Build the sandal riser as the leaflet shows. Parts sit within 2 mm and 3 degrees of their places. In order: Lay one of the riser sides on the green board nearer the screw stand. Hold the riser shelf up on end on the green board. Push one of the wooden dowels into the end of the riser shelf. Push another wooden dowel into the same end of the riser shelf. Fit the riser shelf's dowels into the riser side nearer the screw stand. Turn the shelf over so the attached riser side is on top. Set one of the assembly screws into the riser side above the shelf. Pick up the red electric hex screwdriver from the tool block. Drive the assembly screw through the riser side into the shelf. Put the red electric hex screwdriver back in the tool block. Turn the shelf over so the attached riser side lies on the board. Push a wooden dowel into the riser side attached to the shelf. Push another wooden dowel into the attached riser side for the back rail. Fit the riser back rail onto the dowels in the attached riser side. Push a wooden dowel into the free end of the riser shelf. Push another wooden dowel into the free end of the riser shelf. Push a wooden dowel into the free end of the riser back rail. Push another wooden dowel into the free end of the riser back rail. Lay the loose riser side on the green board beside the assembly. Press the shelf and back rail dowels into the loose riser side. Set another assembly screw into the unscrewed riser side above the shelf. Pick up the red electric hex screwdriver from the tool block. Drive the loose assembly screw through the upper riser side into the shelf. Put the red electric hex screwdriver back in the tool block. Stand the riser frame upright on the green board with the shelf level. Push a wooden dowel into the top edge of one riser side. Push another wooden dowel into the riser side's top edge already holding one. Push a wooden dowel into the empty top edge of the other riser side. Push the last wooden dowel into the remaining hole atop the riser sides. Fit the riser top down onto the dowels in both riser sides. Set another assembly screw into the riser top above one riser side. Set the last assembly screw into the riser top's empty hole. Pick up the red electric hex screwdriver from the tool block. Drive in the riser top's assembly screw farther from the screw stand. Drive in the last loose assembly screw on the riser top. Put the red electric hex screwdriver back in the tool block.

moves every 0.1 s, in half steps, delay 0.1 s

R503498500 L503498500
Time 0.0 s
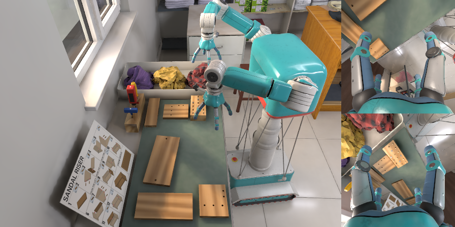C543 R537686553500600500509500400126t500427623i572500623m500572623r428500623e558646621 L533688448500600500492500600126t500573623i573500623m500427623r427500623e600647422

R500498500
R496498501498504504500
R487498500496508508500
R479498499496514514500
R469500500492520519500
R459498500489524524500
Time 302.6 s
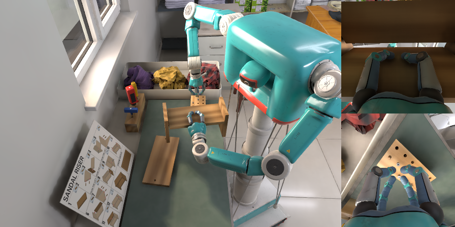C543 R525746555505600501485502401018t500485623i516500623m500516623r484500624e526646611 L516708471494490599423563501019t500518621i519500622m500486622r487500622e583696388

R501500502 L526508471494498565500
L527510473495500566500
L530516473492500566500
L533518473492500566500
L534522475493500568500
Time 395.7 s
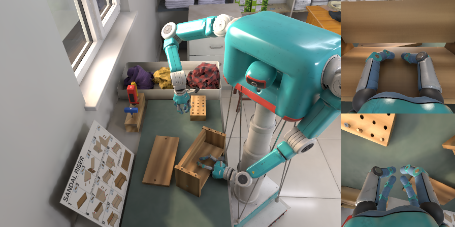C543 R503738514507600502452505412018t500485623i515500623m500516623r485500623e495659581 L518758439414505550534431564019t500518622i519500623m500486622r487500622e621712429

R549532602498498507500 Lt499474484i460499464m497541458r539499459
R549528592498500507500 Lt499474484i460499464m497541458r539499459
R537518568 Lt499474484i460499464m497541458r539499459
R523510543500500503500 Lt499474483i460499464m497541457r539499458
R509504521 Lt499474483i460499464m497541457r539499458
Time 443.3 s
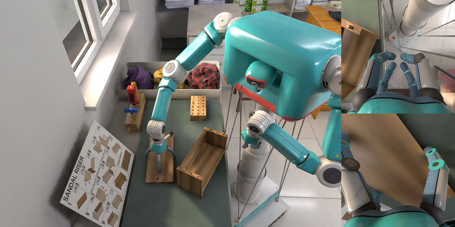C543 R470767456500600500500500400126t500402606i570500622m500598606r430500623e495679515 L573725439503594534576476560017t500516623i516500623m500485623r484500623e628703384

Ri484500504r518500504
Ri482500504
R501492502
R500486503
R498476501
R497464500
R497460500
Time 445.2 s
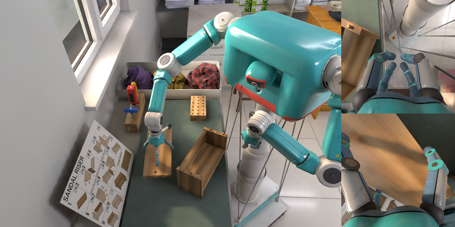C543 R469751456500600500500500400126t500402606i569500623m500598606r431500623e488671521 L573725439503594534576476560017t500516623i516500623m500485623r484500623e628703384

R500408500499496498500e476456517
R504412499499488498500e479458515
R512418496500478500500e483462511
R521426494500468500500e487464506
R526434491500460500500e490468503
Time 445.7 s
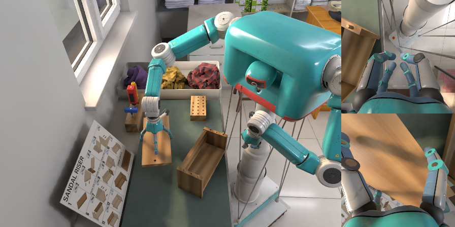C543 R469728456500600499508499400126t500402606i569500623m500598606r431500623e482660526 L573725439503594534576476560017t500516623i516500623m500485623r484500623e628703384

R528440493500456500500e490470498
R529446492499456498500e492474496
R529450492500456500500e493474495
R531454490500456500500
R532458489500456500500
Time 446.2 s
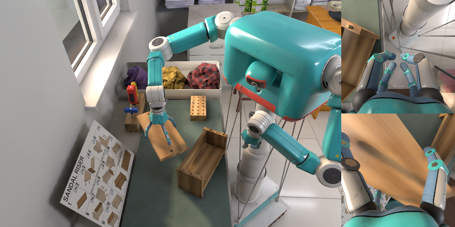C543 R476714453500600499546499411126t500402606i569500623m500598606r431500623e480652526 L573725439503594534576476560017t500516623i516500623m500485623r484500623e628703384

R534462488499458498500
R534468488499458498500
R534472488500456500500
R534474488500456500500
R537478488500456500500
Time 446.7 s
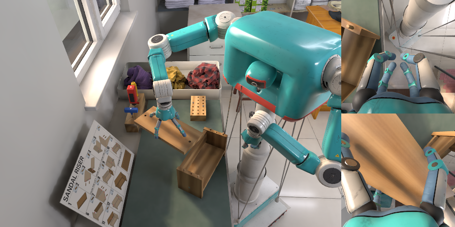C543 R485706450501600499578499437126t500402606i569500623m500598606r431500623e479648523 L573725439503594534576476560017t500516623i516500623m500485623r484500623e628703384

R537482488500456500500
R535486487500456500500
R535490487498458501500
R538494487497458500500
R538496487500456500500
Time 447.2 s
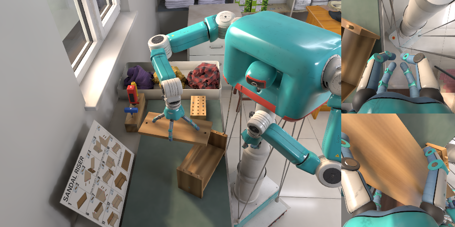C543 R494703447501600499597499474126t500402606i569500623m500598606r431500623e480646518 L573725439503594534576476560017t500516623i516500623m500485623r484500623e628703384

R537500488500456500500
R538504487498456501500
R537508488498458501500
R538510487500458500500
R535512487500456500500
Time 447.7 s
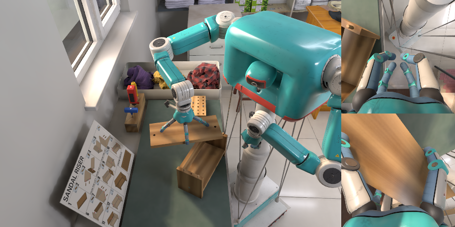C543 R504705443500600499599500515126t500402606i569500623m500598606r431500623e482647513 L573725439503594534576476560017t500516623i516500623m500485623r484500623e628703384

R535516487498456501500
R535518489498456501500
R536522491500456500500
R534524491500458500500e513506474
R532526489501458502500
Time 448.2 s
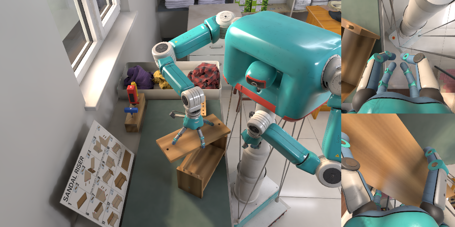C543 R513711439500600499584500553126t500402606i569500623m500598606r431500623e485650506 L573725439503594534576476560017t500516623i516500623m500485623r484500623e628703384

R531524490500458503500
R528526493498458501500
R523528497500464500500
R517526496500474500500
R512520498500484500500
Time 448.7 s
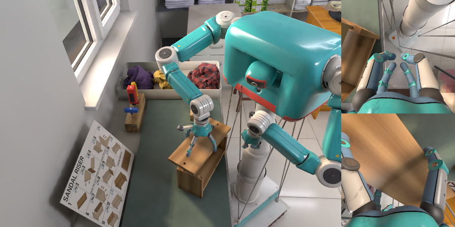C543 R520719437500600499558501581126t500402606i569500623m500598606r431500623e488653501 L573725439503594534576476560017t500516623i516500623m500485623r484500623e628703384

R506512501
R504504502
R501498502
hold
hold
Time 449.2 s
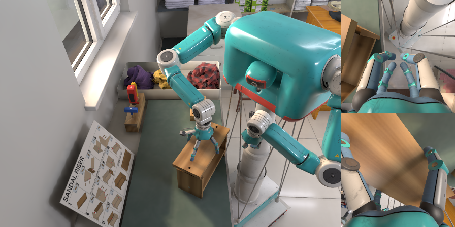C543 R522724436500600499553501585126t500402606i569500623m500598606r431500623e489655500 L573725439503594534576476560017t500516623i516500623m500485623r484500623e628703384

hold
hold
R504496502
hold
hold
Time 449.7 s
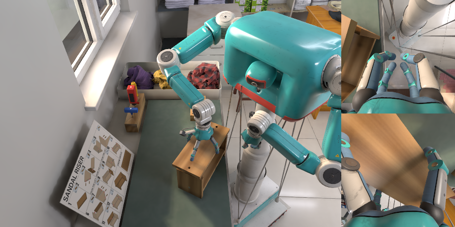C543 R522724437500600499553501585126t500402606i569500623m500598606r431500623e489655500 L573725439503594534576476560017t500516623i516500623m500485623r484500623e628703384

hold
R503496500500498500500
hold
R504498499500498500500
R504498499500498500500
R504498499498498501500
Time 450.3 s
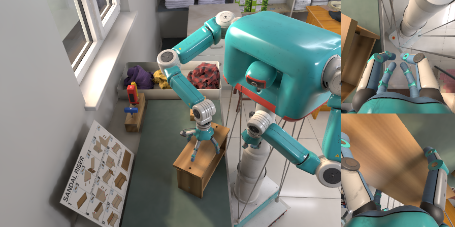C543 R522724436500600499552501586126t500402606i569500623m500598606r431500623e490656500 L573725439503594534576476560017t500516623i516500623m500485623r484500623e628703384

R502496499498498501500
R503496500
hold
hold
hold
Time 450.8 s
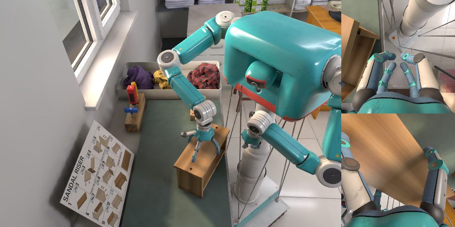C543 R522725436499600499550501586126t500402606i569500623m500598606r431500623e490656499 L573725439503594534576476560017t500516623i516500623m500485623r484500623e628703384

R501496502
R501498502
R501504502502500499500
R501506502
R501508502
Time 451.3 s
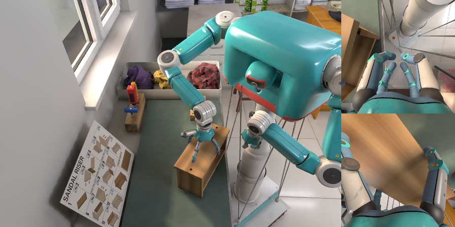C543 R522726436500600499550501586126t500402606i569500623m500598606r431500623e490656499 L573725439503594534576476560017t500516623i516500623m500485623r484500623e628703384

R501508502
R501506502
hold
hold
R501500502
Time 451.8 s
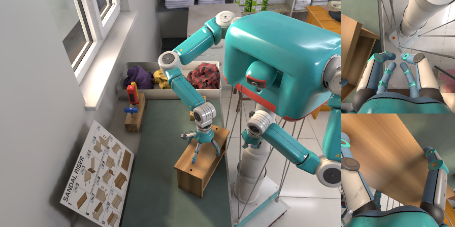C543 R522727436500600499550501586126t500402606i569500623m500598606r431500623e491657499 L573725439503594534576476560017t500516623i516500623m500485623r484500623e628703384

R501498502
R501496502
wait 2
Ri507500498r493500498
Ri516500493r484500493
Ri520500490r480500490
R501500502i518500490r482500490
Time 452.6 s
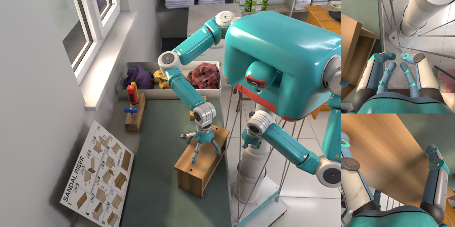C543 R522727436500600500550500586126t500402606i578500620m500598606r422500620e490657499 L573725439503594534576476560017t500516623i516500623m500485623r484500623e628703384

Ri507500496r493500496
Ri499500501r501500501
Ri496500503r504500503
Ri496500503r504500503
hold
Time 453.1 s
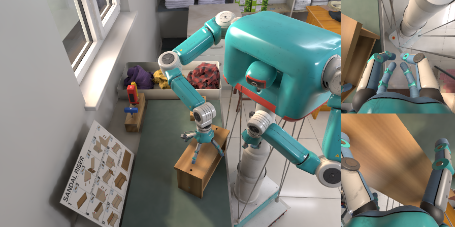C543 R522728436500600500550500586126t500402605i587500615m500598606r413500615e490657499 L573725439503594534576476560017t500516623i516500623m500485623r484500623e628703384

hold
R502488499t500527517i479500507m500466517r521500507 Lt500494500i496500501m500505500r505500500
R500476500t500538518i475500507m500462517r525500507
R495460507500504500500m500467513 Li495500500m500505500r505500500
R487448519500510500500t500519505i485500501m500478505r515500501 L498496501t500494500i494500500m500506500r506500500
R470442540500518500500t500508501i503500500m500485501r497500500 L488488507497500500500t500495500i494500500m500506500r506500500e475490492
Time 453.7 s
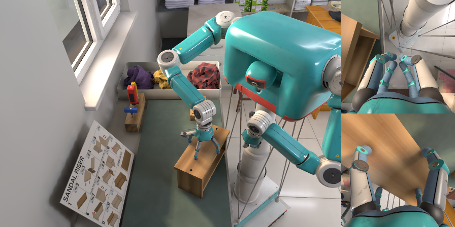C543 R522723436500600500551500586120t500433622i564500623m500567622r435500623e489655500 L573725439503594534576476560008t500510623i513500624m500489623r488500623e628703384

R457442564500528497500m500487501 L473478514496500501500t500495500i494500500m500506500r506500500e446478482
R442454584500534497500m500487500 L446462526490500500500t500495499i493500499m500506499r507500499e400460479
R433466598502538499500t500502500m500488500r497500500 L422450538486500501500t500495498i493500497m500506497r507500497e358436484
R430478604502538499500t500505500m500488500 L404450550478500502500t500494496i491500495m500508495r509500495e334410499
R431486605502538499500t500508500m500488500 L400462558474500503500t500493496m500509495e333392520
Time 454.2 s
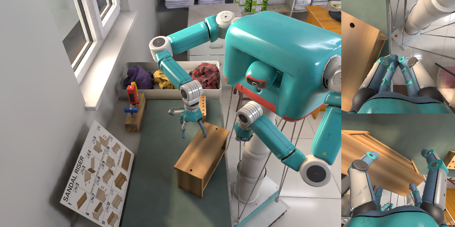C543 R509710454501600499572500570092t500442624i567500623m500547623r433500623e480647520 L562718444502596527577481561000t500506624i508500625m500493625r492500625e607694381

R432490607503538500500t500508500m500488500 L404486560471500503500t500494497m500508496e354390542
R432494607501540502500t500507500m500488500 L416512556471500503500i492500496e389416563
R436496602501538502500m500488500 L442534540477500503500
R443498591501536502500t500504500m500488500 L469548523487500503500r508500496
R459498567501528502500t500504500m500488500 L489550506494500502500
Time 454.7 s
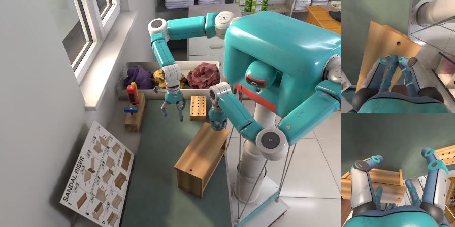C543 R491709482501600500592499540066t500452624i567500623m500531623r432500623e479641553 L539718458501600502577498564000t500506624i508500624m500494624r492500624e574672393

R474498544501518502500t500504500m500488500 L500544500
R486498521t500504500m500494500 L503534497i493500496r507500496
R494500508500502500500t500504500m500495500 L505538496t500495497
Rt500504500 L505532496t500483488i476500483m500524483r524500483
R497498497t500511500 L502524496t500472477i462500465m500537464r538500465
